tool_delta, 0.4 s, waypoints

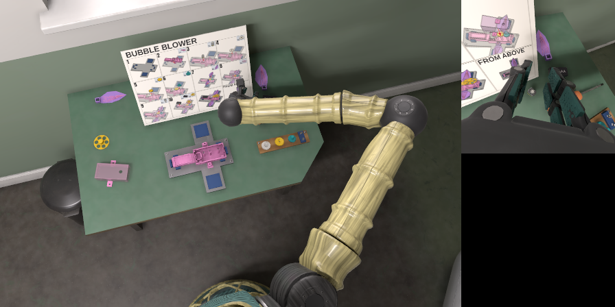R 59 1293 695, 26 74 62, 92 1 -39, 32. Base. Camera 2141, 0 94 35, 100 0 0

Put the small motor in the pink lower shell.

R497503502467501536500
